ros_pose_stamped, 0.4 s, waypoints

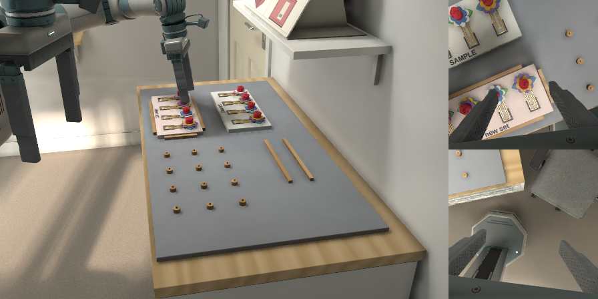R 396 -195 311, 0 0 -100, 0 -100 0, 128. L 448 463 135, 14 1 -99, 8 -100 0, 90. Base. Camera 753 -792 616, -14 88 -46, 99 15 -1
right_pose: {position: {x: 0.3964, y: -0.1948, z: 0.3114}, orientation: {x: 1.000, y: 0.000, z: -0.001, w: 0.000}}
right_gripper: {position: 0.1280}
left_pose: {position: {x: 0.4482, y: 0.4628, z: 0.1351}, orientation: {x: -0.997, y: -0.041, z: -0.072, w: 0.002}}
left_gripper: {position: 0.0896}
base: {forward: 0.0000, left: 0.0000, turn_left: 0.000}

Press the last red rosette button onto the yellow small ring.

right_pose: {position: {x: 0.3964, y: -0.1947, z: 0.3113}, orientation: {x: 1.000, y: 0.000, z: -0.001, w: 0.000}}
left_pose: {position: {x: 0.4485, y: 0.4630, z: 0.1539}, orientation: {x: -0.997, y: -0.040, z: -0.070, w: 0.003}}
base: {forward: -0.0001, left: -0.0001, turn_left: 0.000}
